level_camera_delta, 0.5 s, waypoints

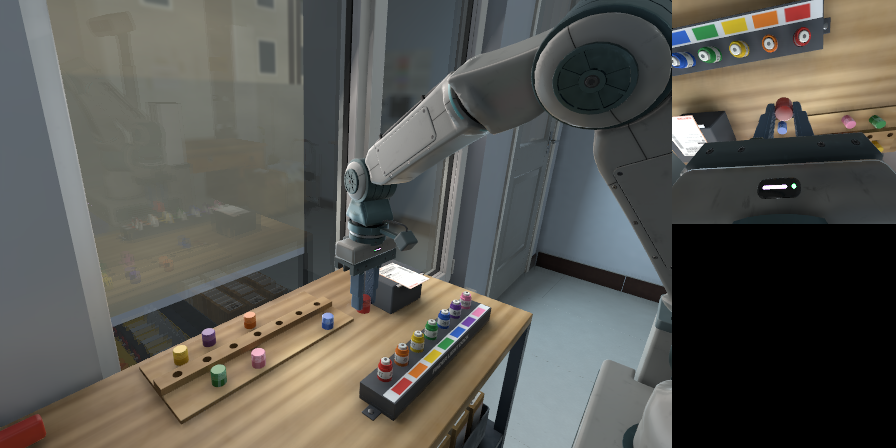R 59 354 604, 0 100 0, -73 0 -69, 24. Base. Camera 485, 1 33 94, 100 -2 0

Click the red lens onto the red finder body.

R532518412500492500490 B500500500
